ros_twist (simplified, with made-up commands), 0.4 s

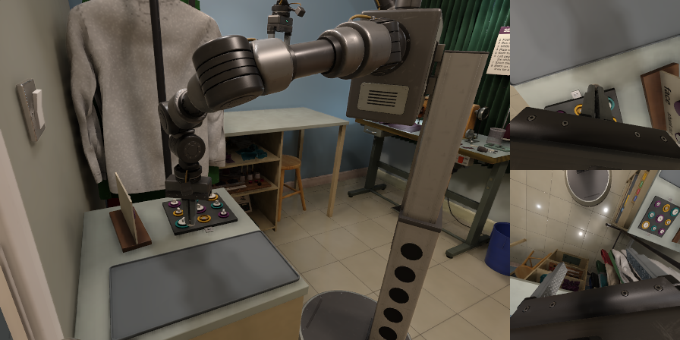R 456 -25 488, 0 0 -100, 0 100 0, 110. L 421 514 69, 1 0 -100, 89 45 1, 4. Base. Camera -74 1021 504, 47 -80 -38, -85 -52 3

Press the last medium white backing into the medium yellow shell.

right_twist: {linear: {x: 0.000, y: 0.000, z: 0.000}, angular: {x: 0.00, y: 0.00, z: 0.00}}
right_gripper: {position: 0.110}
left_twist: {linear: {x: 0.056, y: -0.173, z: -0.021}, angular: {x: 0.00, y: 0.00, z: 0.00}}
left_gripper: {position: 0.000}
cmd_vel: {linear: {x: 0.000, y: 0.000}, angular: {z: 0.000}}
